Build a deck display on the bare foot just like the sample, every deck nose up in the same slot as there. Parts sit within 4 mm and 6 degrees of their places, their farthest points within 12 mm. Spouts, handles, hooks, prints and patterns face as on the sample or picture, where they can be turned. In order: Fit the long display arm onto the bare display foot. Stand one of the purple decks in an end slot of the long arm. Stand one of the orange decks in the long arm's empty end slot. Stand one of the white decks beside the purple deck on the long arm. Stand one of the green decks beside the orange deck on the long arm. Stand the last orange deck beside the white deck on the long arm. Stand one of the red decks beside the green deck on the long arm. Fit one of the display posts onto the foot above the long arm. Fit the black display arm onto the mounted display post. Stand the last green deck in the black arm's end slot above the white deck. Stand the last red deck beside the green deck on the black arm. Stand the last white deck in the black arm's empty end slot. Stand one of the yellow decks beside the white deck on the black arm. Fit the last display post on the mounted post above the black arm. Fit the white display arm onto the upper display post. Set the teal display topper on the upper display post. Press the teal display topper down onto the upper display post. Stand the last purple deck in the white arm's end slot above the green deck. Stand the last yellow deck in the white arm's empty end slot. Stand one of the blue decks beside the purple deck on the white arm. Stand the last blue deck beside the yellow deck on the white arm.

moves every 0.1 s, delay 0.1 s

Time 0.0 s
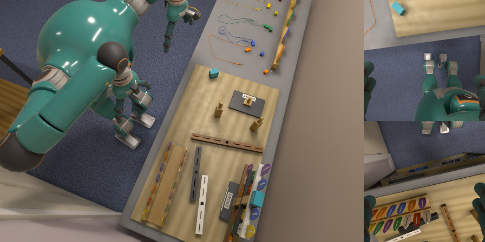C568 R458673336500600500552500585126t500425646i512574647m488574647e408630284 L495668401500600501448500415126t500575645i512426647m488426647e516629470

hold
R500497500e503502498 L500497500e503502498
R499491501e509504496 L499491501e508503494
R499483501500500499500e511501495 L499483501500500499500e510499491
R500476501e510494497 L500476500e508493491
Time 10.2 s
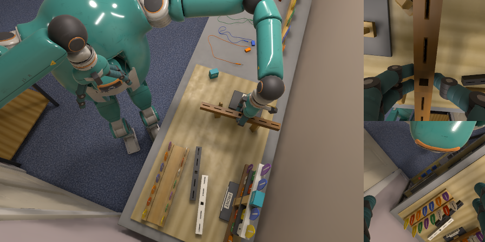C568 R442651333500600500582500558126t500425646i512574647m488574647e382606292 L554704340485599507468502405018t500517645i512482647m488483647e557635411

L527511550501503500500
L526519548
L526525546501501500500
L524528542501501500500
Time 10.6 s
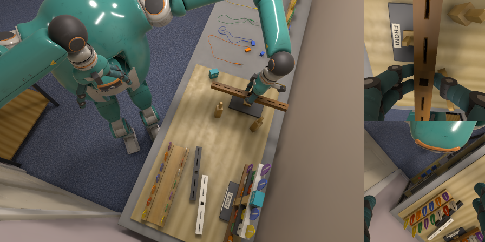C568 R442651333500600500582500558126t500425646i512574647m488574647e382606292 L565708363485599509464503407018t500517645i512482647m488483647e555630427

L517528529501501499500
L509525516501501499500
L503515506
L501505501
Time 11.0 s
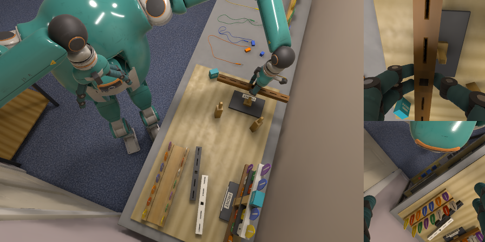C568 R442651333500600500582500558126t500425646i512574647m488574647e382606292 L572720376486598510462504407018t500517645i512482647m488483647e553629432

hold
hold
L499500492
L498501483
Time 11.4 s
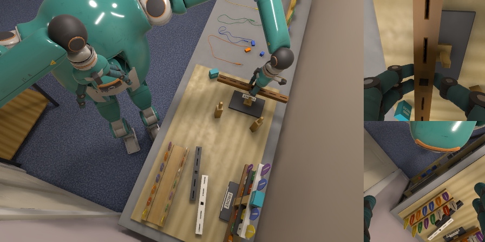C568 R442651333500600500582500558126t500425646i512574647m488574647e382606292 L573721377486598511462505407018t500517645i512482647m488483647e554630432

L497501480
L497501483
L499500490
hold
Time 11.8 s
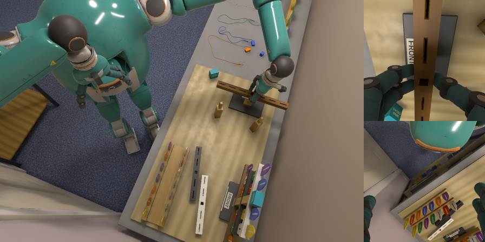C568 R442651333500600500582500558126t500425646i512574647m488574647e382606292 L572722369486598511462505408018t500517645i512482647m488483647e555633427

hold
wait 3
L500502500
L500504499500499500500
L500506499t500471485
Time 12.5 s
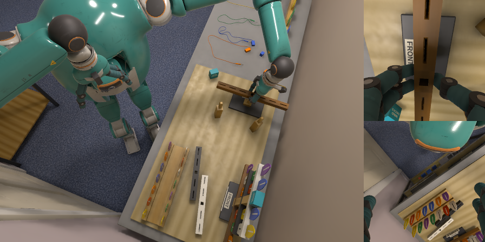C568 R442651333500600500582500558126t500425646i512574647m488574647e382606292 L572722368486598510462504407018t500517645i512482647m488483647e556633426

L500506500
L500505500
L500505500
L501506500
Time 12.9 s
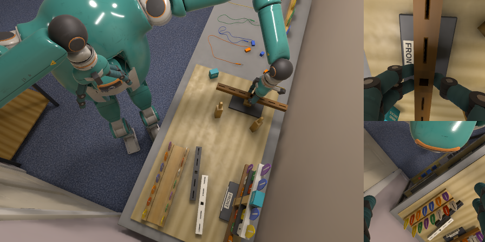C568 R442651333500600500582500558126t500425646i512574647m488574647e382606292 L572725368486598510463504407018t500517645i512482647m488483647e556635426

L501507500
L501507500
L501508500
L500508500
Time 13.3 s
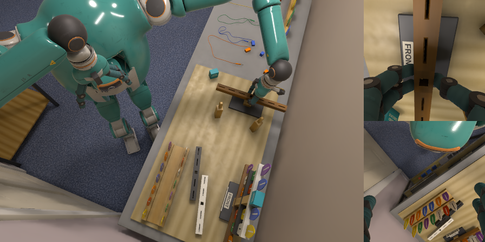C568 R442651333500600500582500558126t500425646i512574647m488574647e382606292 L572726368486598510463504407018t500517645i512482647m488483647e556635425

L500508500
L501509500
L501509500
L501508500
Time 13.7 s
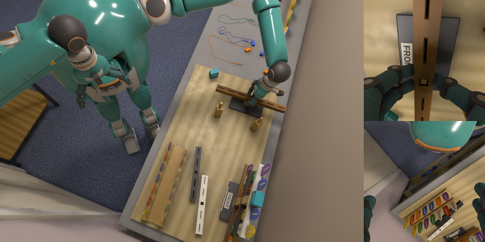C568 R442651333500600500582500558126t500425646i512574647m488574647e382606292 L572729368486598510463504407018t500517645i512482647m488483647e557636425

L500508500
L500508500
L501508500
L501508500
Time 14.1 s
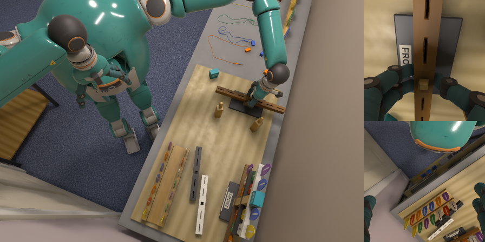C568 R442651333500600500582500558126t500425646i512574647m488574647e382606292 L572731368486598510463504407018t500517645i512482647m488483647e557638424

L500508500
L500508500
L501509500
L501508500
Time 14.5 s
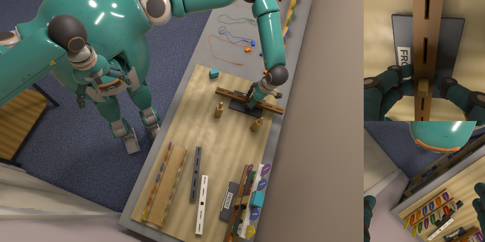C568 R442651333500600500582500558126t500425646i512574647m488574647e382606292 L572734368486598510463504407018t500517645i512482647m488483647e557639423

L500506500
L500500500
hold
hold
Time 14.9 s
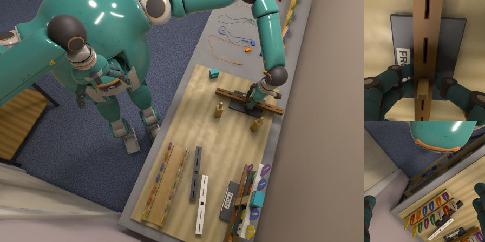C568 R442651333500600500582500558126t500425646i512574647m488574647e382606292 L572734368486598510463504407018t500517645i512483647m488483647e557639423

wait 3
Lt500480491i500518493m500518493
L500501500t500495499i500504499m500504499
Lt500501500i500499500m500499500
Lt500502500i500498500m500498500
Lt500503500i500497500m500497500
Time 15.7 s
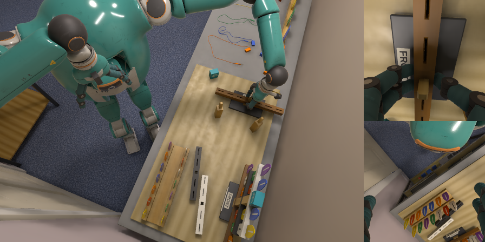C568 R442651333500600500582500558126t500425646i512574647m488574647e382606292 L572734368486598510463504407020t500519645i512481647m488481647e557639423

Lt500505500i500495500m500495500
Lt500510500i500491500m500491500
Lt500508500
hold
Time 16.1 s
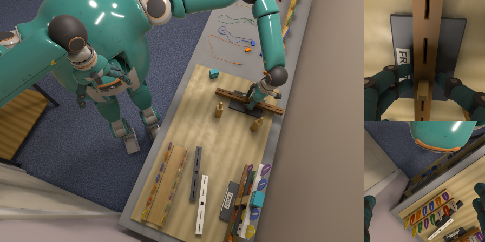C568 R442651333500600500582500558126t500425646i512574647m488574647e382606292 L572735368486598510463504407032t500525645i512476647m488476647e557639423

hold
hold
hold
L500496500
L500485500
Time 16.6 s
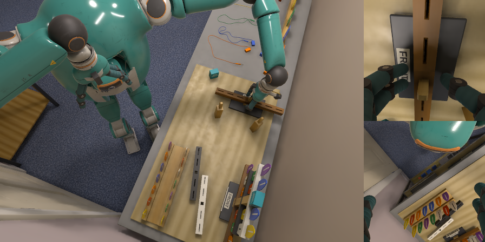C568 R442651333500600500582500558126t500425646i512574647m488574647e382606292 L572735368486598510463504407042t500530645i512471647m488471647e557639423

L499473500
L497464499500499501500
L491462495501495502500
L476466486501487503500
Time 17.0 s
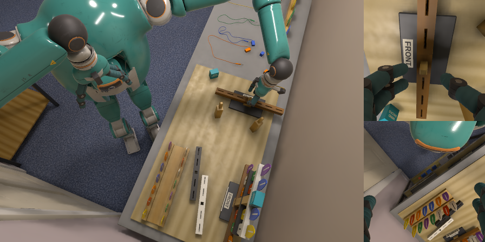C568 R442651333500600500582500558126t500425646i512574647m488574647e382606292 L571722368485598510465504406042t500530645i512471647m488471647e556635426

L463473478500480503500
L456477475500475503500
L453479473500473503500
L451482472499473503500
